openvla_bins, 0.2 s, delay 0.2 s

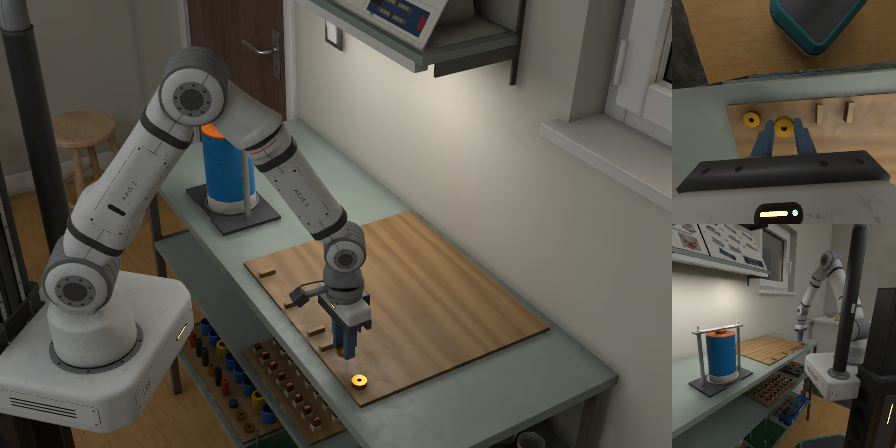R 15 225 1564, 0 84 55, -50 -47 72, 27. Base. Camera 1099, 0 -84 -54

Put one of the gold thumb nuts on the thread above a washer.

117 107 137 128 128 128 0 128 128 128
